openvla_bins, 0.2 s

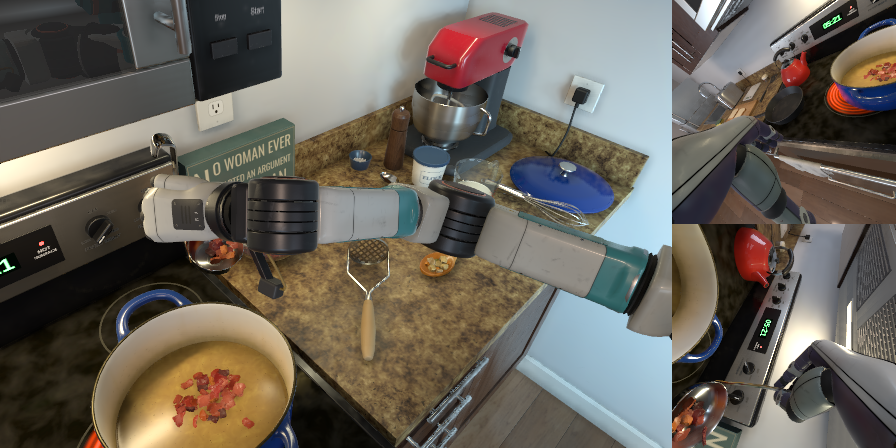R -207 -12 630, -28 -13 95, -96 7 -28, 0, tips 14 43 121, 21 53 121, 3 47 121, -12 50 117, -28 48 106. L 0 352 325, -6 77 63, 100 5 4, 93, tips 15 10 122, 21 -103 119, 4 -105 123, -13 -106 119, -28 -102 98. Camera 713, 6 -77 -63

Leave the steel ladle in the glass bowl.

135 105 156 139 142 139 0 129 127 128 128 128 128 128 126 127 128 128 128 128 128 128 128 128 128 128 128 128 255 128 128 128 128 128 128 128 128 128 128 128 128 128 128 128
